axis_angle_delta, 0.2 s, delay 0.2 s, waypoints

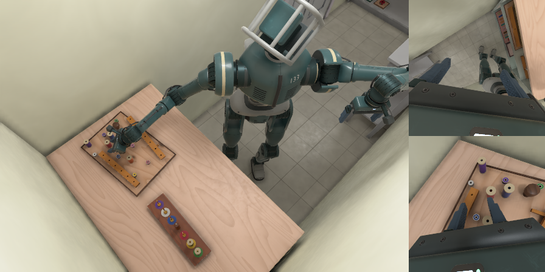R 202 -756 104, -8 -68 -72, -99 12 0, 46. L 289 279 455, 0 0 -100, 0 -100 0, 110. Base. Camera 828 -302 1421, -45 0 -89, 3 100 -1

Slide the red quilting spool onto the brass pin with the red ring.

right position: -4.3 -4.1 -0.6; rotation: -0.12 0.01 -0.99 4.5
left position: -0.1 0.0 -0.1; rotation: -0.71 0.70 -0.03 0.1
base: 0.0 0.0 0.0
